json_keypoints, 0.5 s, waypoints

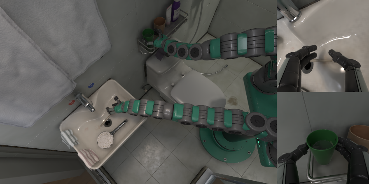R 784 -457 1016, 65 -68 -34, -73 -69 0, 63, tips 0 -41 145, 12 40 147, -12 38 147. L 1036 -40 803, 75 -18 -64, -53 -74 -41, 30, tips 0 24 145, 12 -23 147, -12 -23 147. Camera 741 279 1870, 10 -37 -92, -99 -5 -9
{"right": {"points": [706.4, -375.0, 1056.5, 814.5, -428.2, 1016.4, 754.1, -485.6, 1016.0], "thumb": [0.0, -41.4, 145.2], "index": [11.5, 40.4, 146.6], "middle": [-11.5, 37.6, 146.6]}, "left": {"points": [946.1, -18.3, 879.4, 1022.4, -58.4, 792.3, 1048.9, -21.5, 812.7], "thumb": [0.0, 23.7, 145.4], "index": [11.5, -23.1, 146.5], "middle": [-11.5, -23.4, 146.6]}}

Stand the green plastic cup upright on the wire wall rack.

{"right": {"points": [707.3, -376.4, 1044.6, 810.2, -434.6, 1004.4, 760.3, -481.9, 1004.2], "thumb": [0.0, -18.2, 140.5], "index": [11.5, 20.6, 143.6], "middle": [-11.5, 18.9, 142.9]}, "left": {"points": [946.1, -18.3, 879.4, 1022.3, -58.5, 792.2, 1049.0, -21.2, 812.8], "thumb": [0.0, 23.9, 145.5], "middle": [-11.5, -24.3, 146.5]}}
